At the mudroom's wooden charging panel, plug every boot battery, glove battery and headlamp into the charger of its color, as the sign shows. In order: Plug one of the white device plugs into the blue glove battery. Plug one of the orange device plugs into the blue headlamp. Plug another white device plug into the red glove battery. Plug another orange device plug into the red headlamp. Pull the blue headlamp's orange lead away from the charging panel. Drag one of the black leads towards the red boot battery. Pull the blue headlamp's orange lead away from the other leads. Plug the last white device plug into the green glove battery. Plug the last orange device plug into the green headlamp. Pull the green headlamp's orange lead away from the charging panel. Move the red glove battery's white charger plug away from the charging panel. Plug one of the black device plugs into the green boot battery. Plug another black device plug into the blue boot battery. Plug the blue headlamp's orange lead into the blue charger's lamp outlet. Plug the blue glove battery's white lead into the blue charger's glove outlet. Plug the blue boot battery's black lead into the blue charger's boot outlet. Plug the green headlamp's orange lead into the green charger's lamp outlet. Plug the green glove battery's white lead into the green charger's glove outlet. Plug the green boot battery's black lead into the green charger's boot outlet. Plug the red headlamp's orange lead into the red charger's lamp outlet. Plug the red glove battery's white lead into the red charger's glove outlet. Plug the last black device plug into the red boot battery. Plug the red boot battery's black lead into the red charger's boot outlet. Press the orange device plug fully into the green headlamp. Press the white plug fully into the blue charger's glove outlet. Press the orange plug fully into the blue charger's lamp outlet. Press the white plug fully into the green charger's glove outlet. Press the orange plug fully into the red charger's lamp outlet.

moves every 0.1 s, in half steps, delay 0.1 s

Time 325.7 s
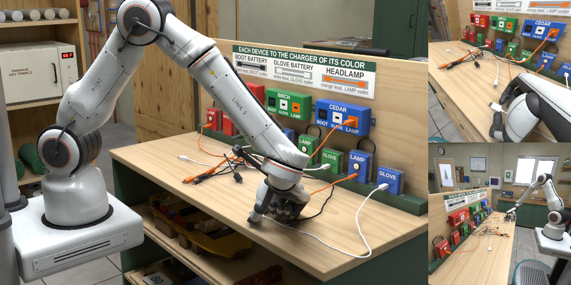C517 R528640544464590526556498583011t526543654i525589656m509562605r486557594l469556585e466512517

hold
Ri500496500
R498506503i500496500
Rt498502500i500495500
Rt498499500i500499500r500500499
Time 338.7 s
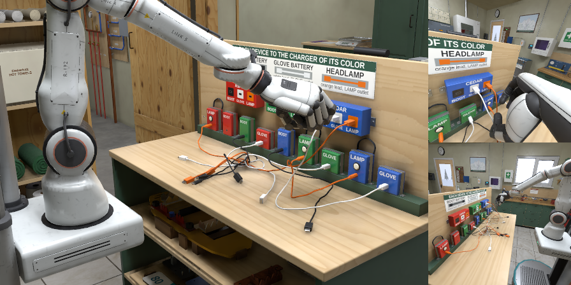C517 R563591573531587539594479472013t524542655i525591656m509562605r486557594l470556584e423495532

R491526467501464498500
R492528468503464499500
R493530471504466501500
R495528472504466501500
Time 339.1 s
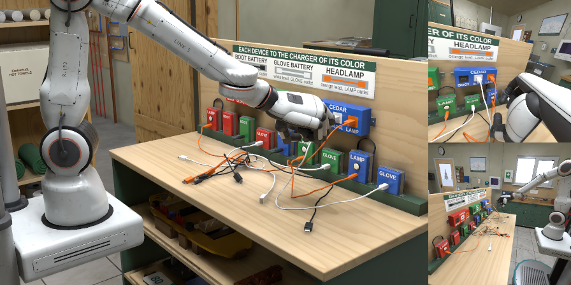C517 R561597567520586547598479497013t524542655i525591656m509562605r486557594l470556584e428495531

R496528473504464501500
R498526474505464503500
R500526476505464503500
R498524477506464502500
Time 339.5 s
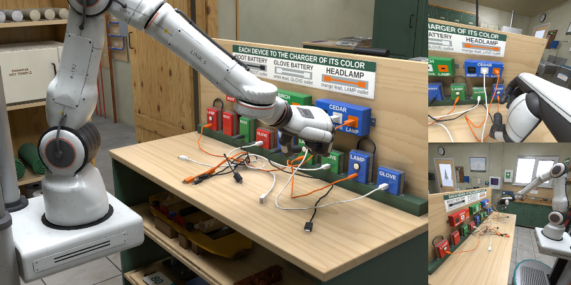C517 R559603562505585553595480523013t524542655i525591656m509562605r486557594l470556584e442498527

R497524479504464501500
R499522480504464501500
R498522482504464501500
R498520482503464499500
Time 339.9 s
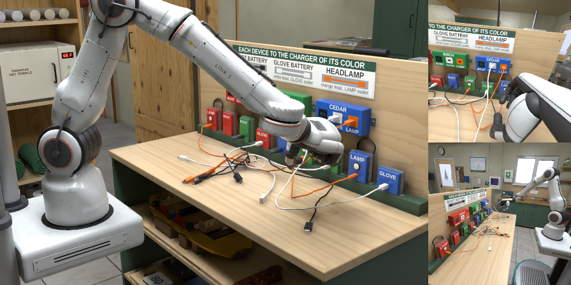C517 R558608557490583554585479548013t524542655i525591656m509562605r486557594l470556584e456505522

R498518484501464498500
R497518486501464498500
R497518486501466498500
R496518485499464497500
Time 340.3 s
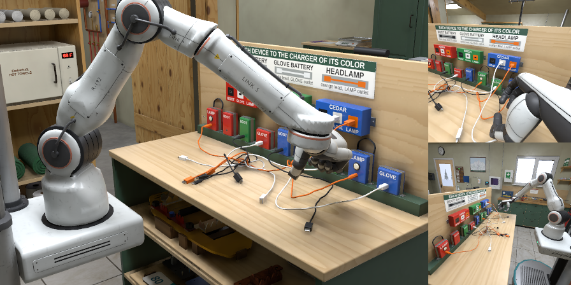C517 R557612554477583550569478569013t524542655i525591656m509562605r486557594l470556584e468513517

R497516486498464496500
R496514488498464496500
R495514489498466496500
R495514489495466497500
